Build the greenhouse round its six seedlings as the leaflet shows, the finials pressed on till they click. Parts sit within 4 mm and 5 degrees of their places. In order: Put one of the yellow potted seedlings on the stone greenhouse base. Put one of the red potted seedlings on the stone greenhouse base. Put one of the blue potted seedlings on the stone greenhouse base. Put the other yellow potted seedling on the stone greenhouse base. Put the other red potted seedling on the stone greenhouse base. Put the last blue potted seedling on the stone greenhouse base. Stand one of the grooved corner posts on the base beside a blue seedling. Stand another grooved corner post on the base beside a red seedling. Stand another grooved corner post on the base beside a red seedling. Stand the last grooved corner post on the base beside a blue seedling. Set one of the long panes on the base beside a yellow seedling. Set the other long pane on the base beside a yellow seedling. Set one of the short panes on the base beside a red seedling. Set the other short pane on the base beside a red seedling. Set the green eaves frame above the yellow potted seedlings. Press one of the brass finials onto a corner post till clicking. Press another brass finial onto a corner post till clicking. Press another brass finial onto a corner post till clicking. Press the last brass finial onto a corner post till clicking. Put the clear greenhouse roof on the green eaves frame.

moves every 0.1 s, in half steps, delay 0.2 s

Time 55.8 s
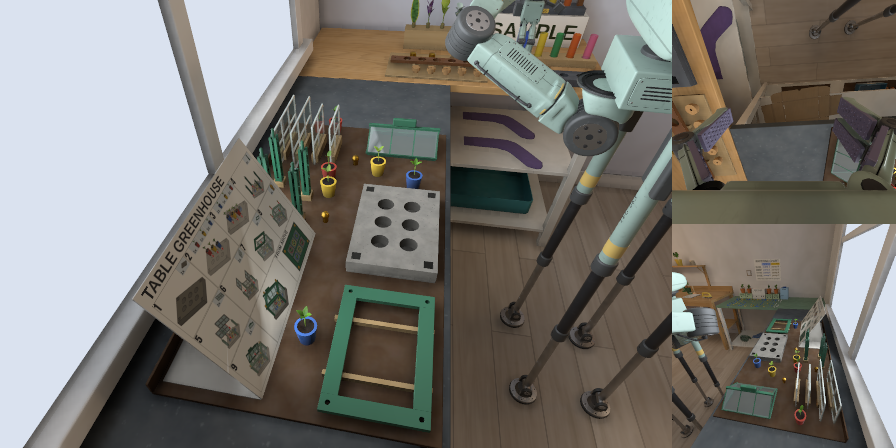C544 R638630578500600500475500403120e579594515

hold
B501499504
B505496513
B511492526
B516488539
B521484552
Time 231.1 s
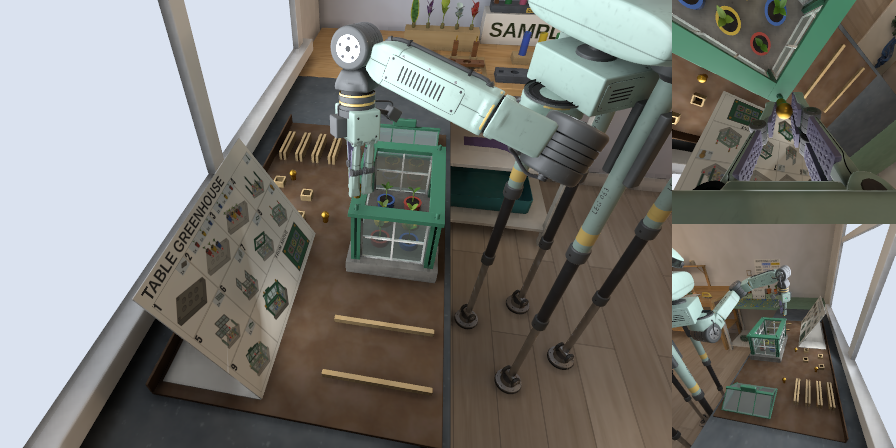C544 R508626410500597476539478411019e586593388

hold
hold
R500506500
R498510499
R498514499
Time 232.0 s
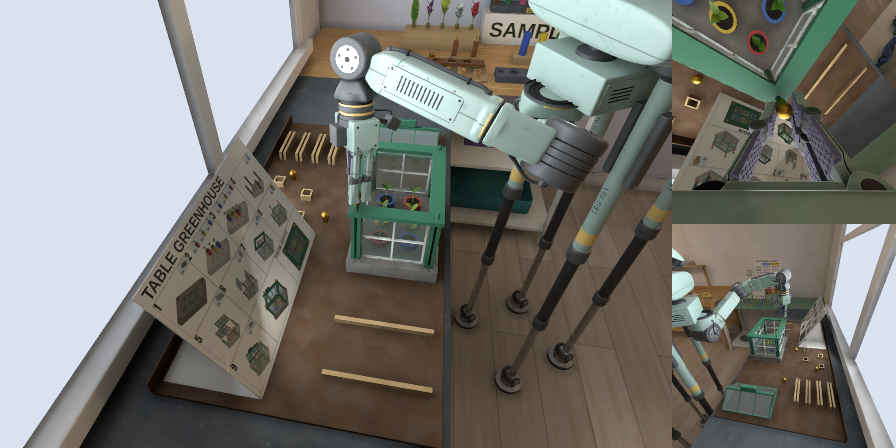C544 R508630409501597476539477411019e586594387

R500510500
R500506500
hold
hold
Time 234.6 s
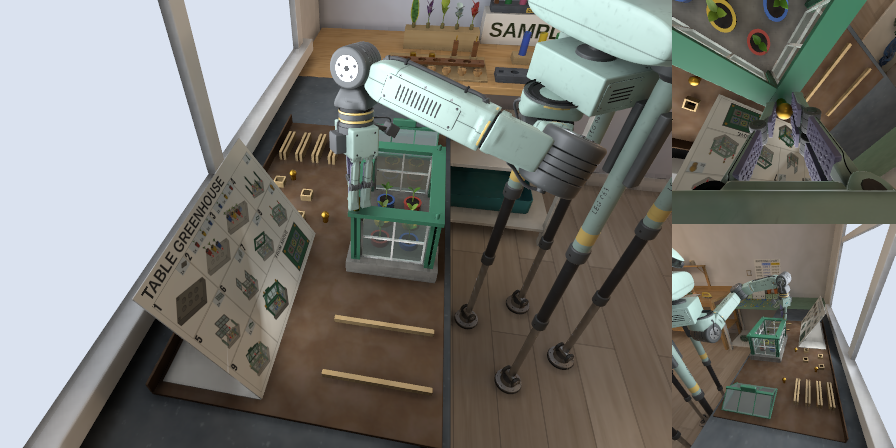C544 R508633409500597476539477411019e586597386

R500502500500500500517
Re502494501
hold
hold
hold
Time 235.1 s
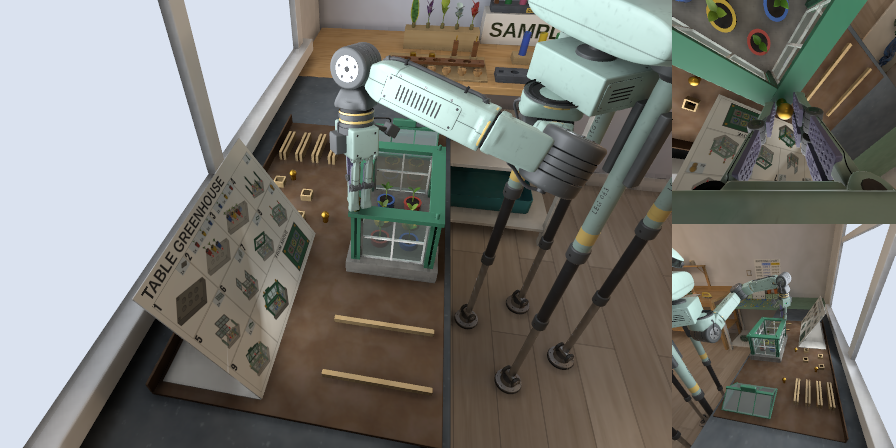C544 R508633409500597476539477411025e586596386

hold
R500496500
R500486500
R498470499
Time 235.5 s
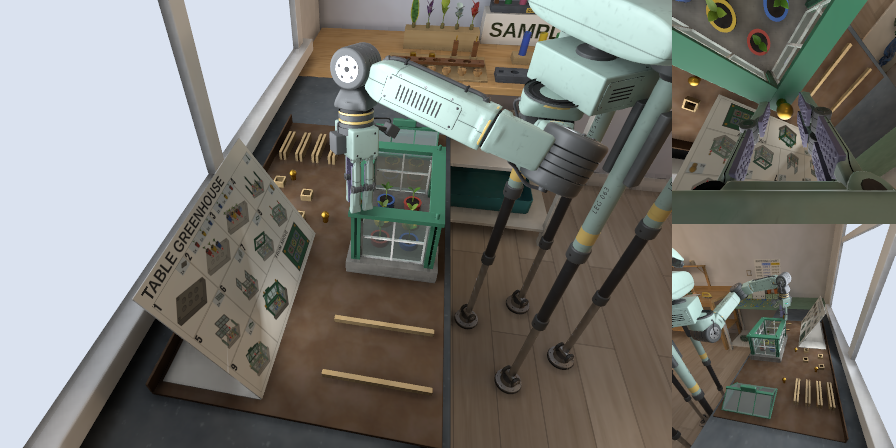C544 R508633409500597476539477411036e586596386

R498452499
R489448499503496499500
R477456497503492499500
R456480492504486500500e464488524
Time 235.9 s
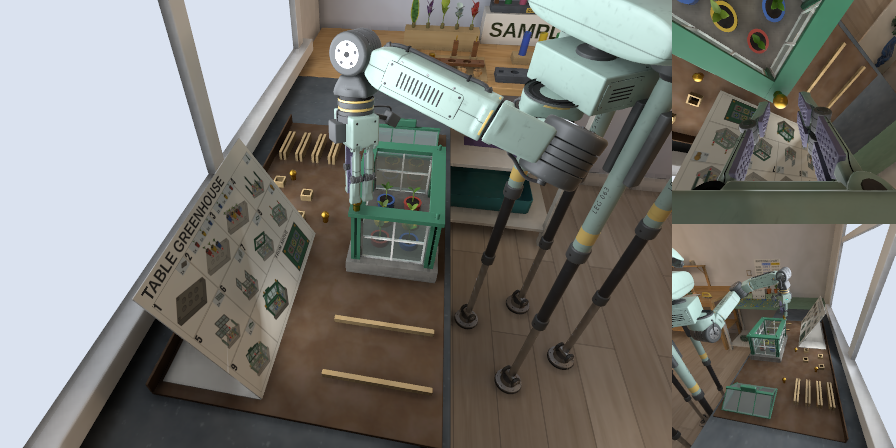C544 R507627409500597476539478411036e586594387

R439510490506480501500e454502523
R427538497508474502500e441518521
R421558507508472502500e434530521
R427568526507472504500e439536520
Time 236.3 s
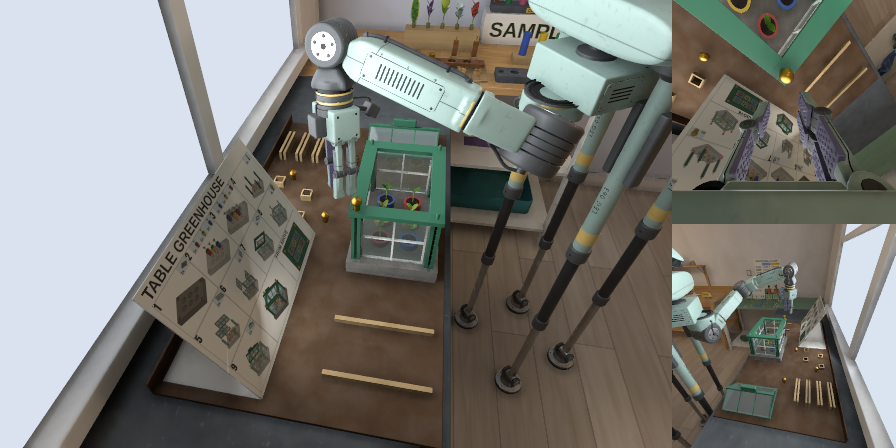C544 R497624408503598481549482415036e578592392

R441572546509474505500e450538516
R461572563509474505500e463536510
R481572574509472505500e477534501
R496570580508472507500e487532495
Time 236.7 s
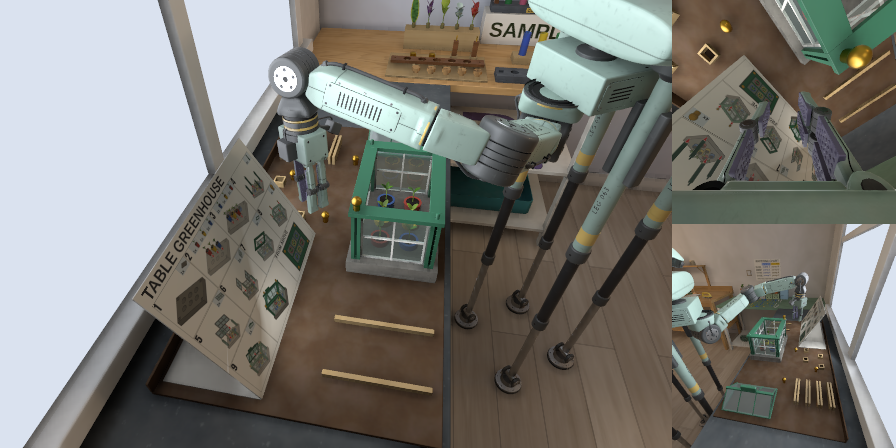C544 R484638414505599488566487426036e565598396

R508572582508472507500e497532489
R517570577509474505500e499532488
R521568575509474505500e503532486
R523564567509476505500e502530488
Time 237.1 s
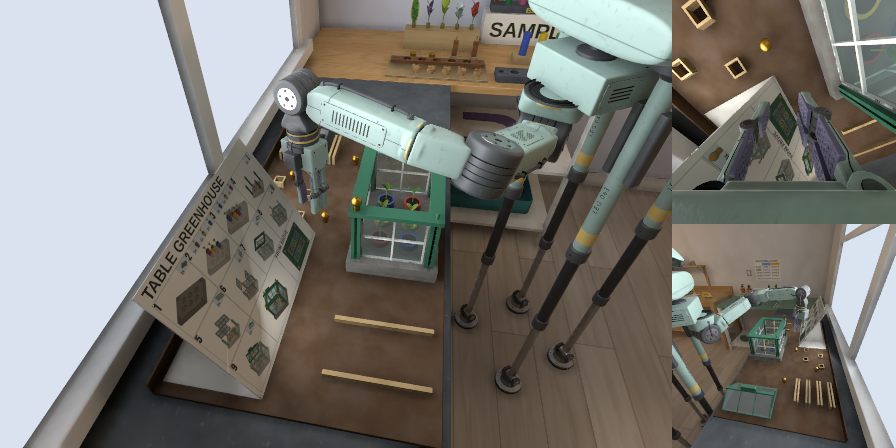C544 R484653431503600494580493440036e562605396

R520552556506480506500
R517538541505486503500
R512524529504490502500
R506514514
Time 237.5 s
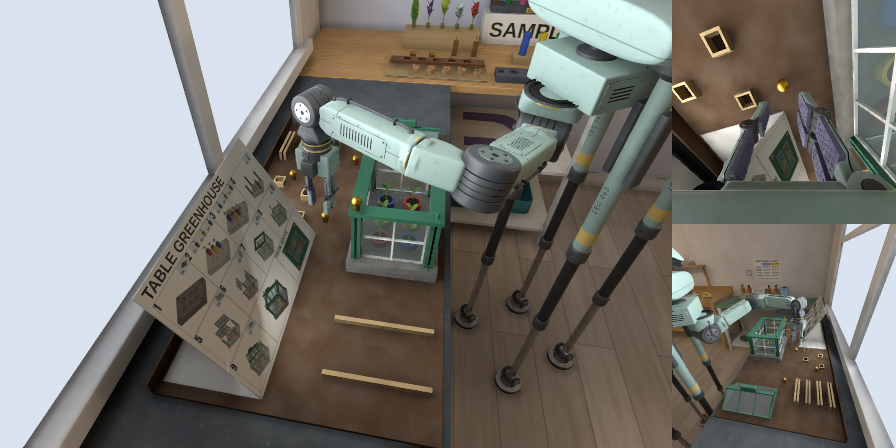C544 R488664443501600498588498452036e562611394

R502506505502498501500
hold
hold
R501506498500500500504
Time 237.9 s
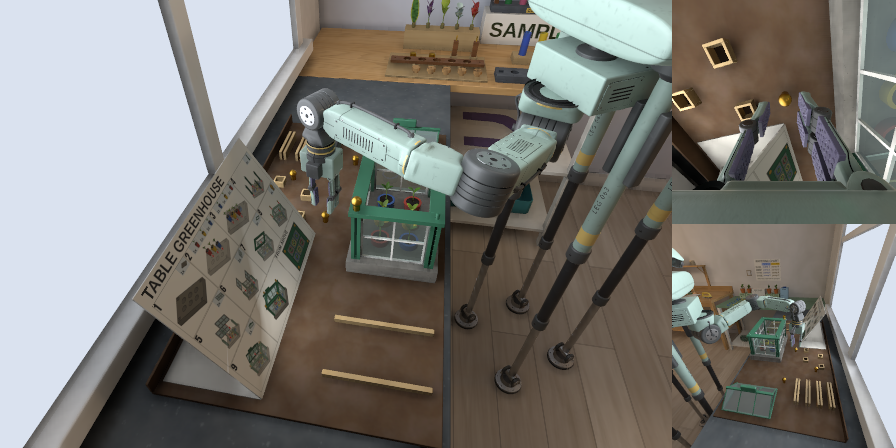C544 R489668447500600500590500457036e562613393

R501516498
R501524498
R501528498
R501528498
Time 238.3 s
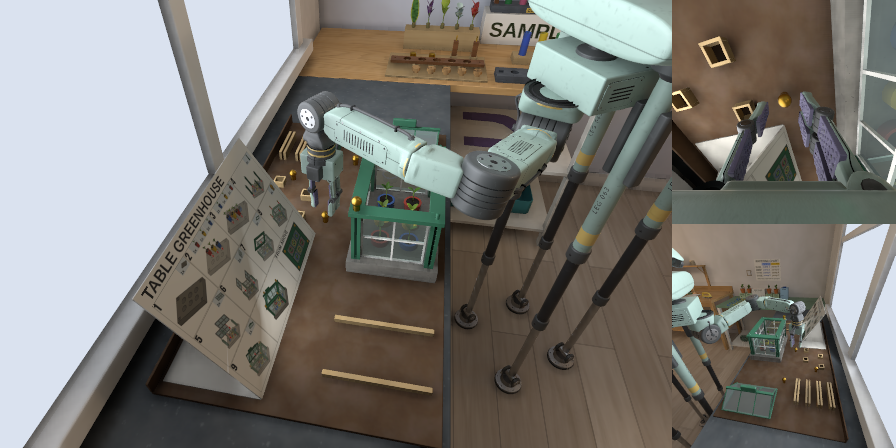C544 R489670447500600500590500457040e562614393

R500528500
R500524500e501506498
R500518500
hold
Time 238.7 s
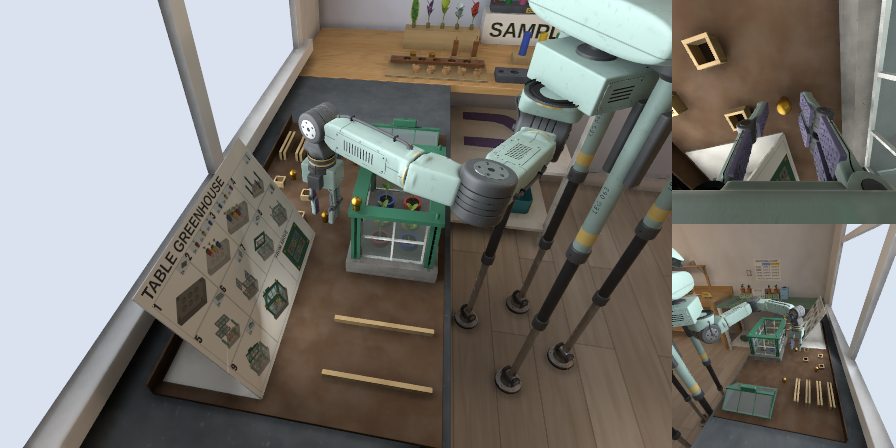C544 R489676446500600500590500457040e562617392

hold
R500500500
hold
R500500500500502500460
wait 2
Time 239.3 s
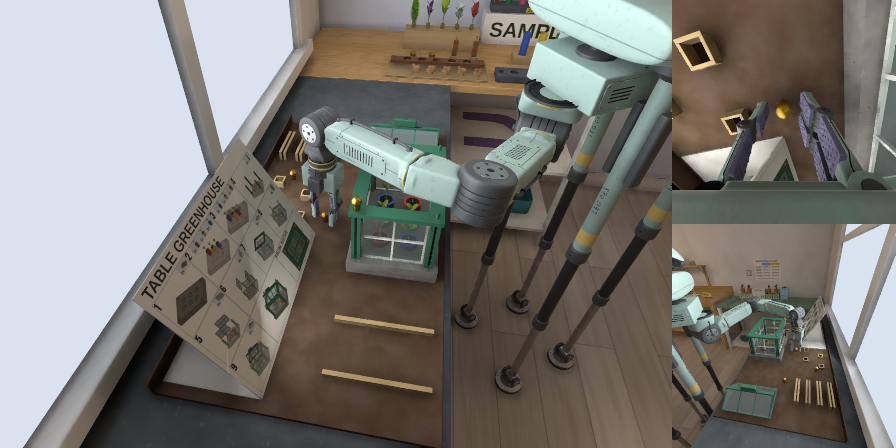C544 R489677446500600500590500457040e562618392

hold
hold
hold
hold
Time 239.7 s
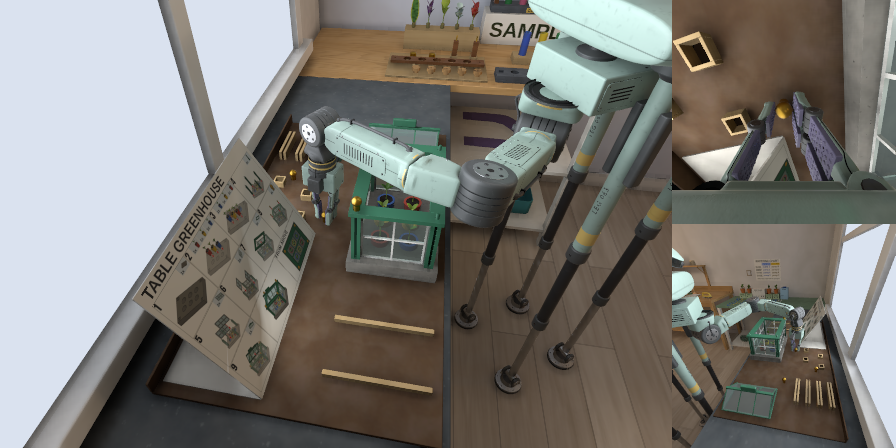C544 R489677446500600500590500456020e562618392

hold
R500498500
R500490500
R500478500
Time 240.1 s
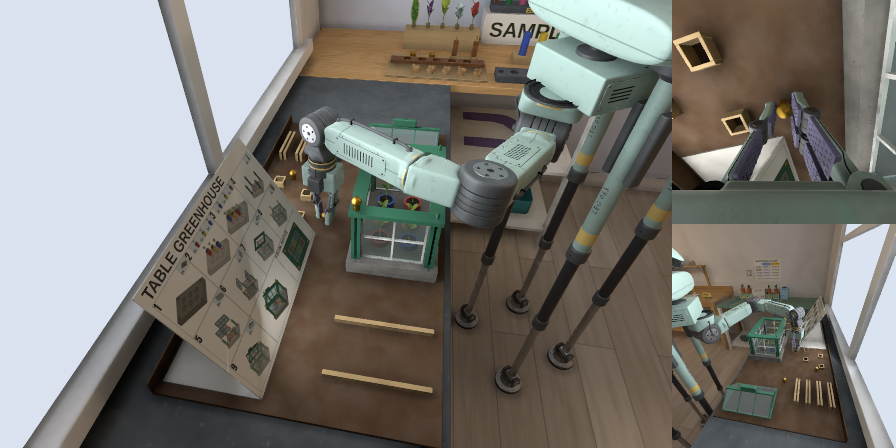C544 R489677446500600500590500456019e562618392

R502458501
R503440499
R505418496e509458505
R508404493e512448507
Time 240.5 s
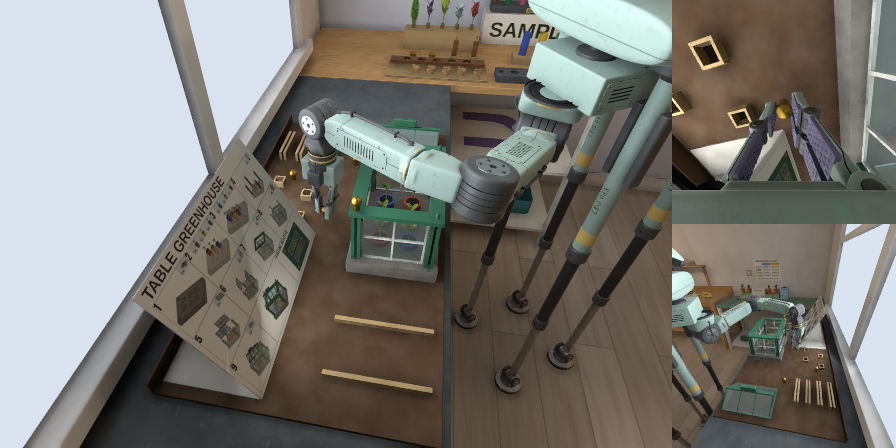C544 R490671447500600500590500456019e562616392

R515396490e518448505
R520398484e520452504
R528398477e528456499
R538402471e537458495
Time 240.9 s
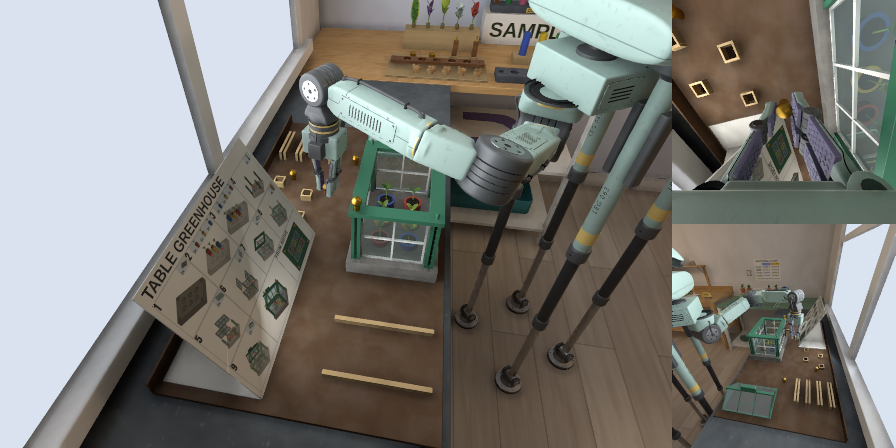C544 R492651445499600500590501456019e565606393

R550418461e549466485
R562432452e560474478
R574454442e572486468
R579474438e581500464
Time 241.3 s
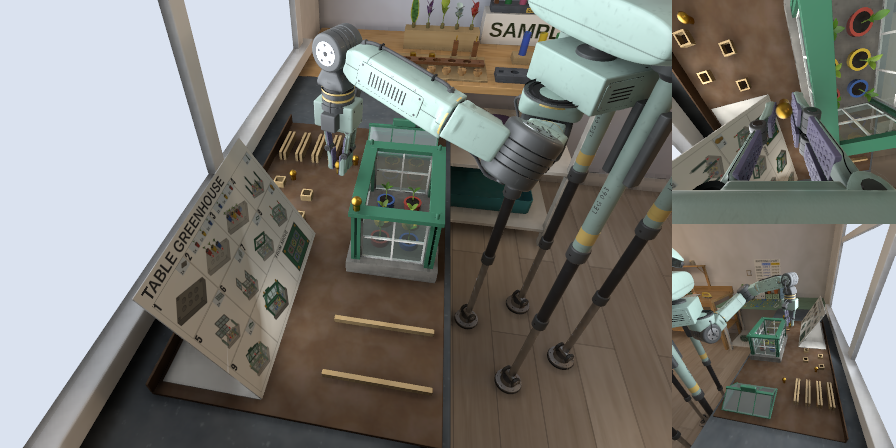C544 R501631438499600500590501456019e573597392

R583490435e586510462
R586500433e591518463
R587504431e597518468
R584506432e607498483
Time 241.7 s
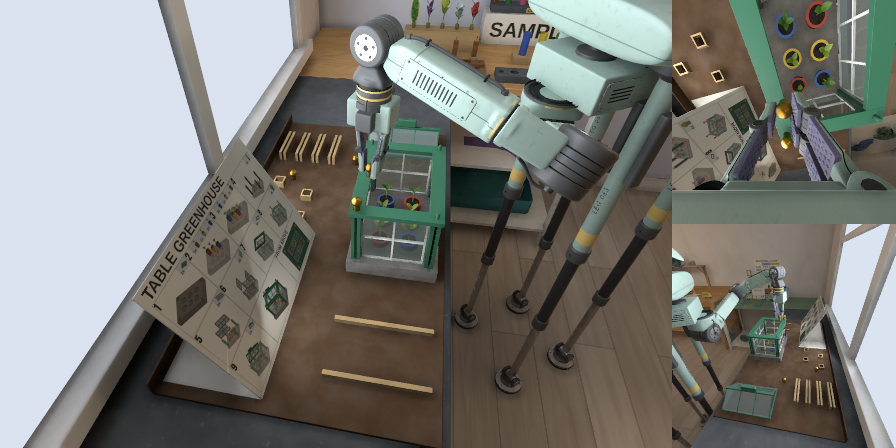C544 R518626424499600500590501456019e590596384

R584506432e610498489
R583504434e608496497
R574504442e595494506
R559502454e573496508
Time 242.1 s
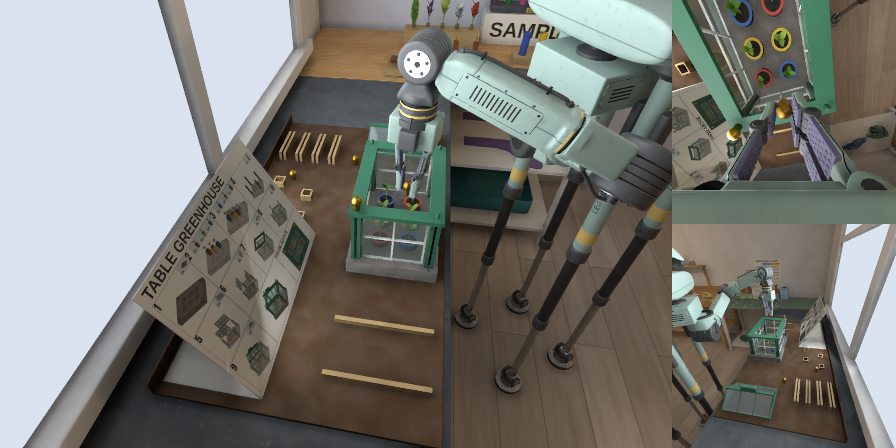C544 R533627412499600500590501456019e612598379

R538502471
R524502481
R512502491
hold
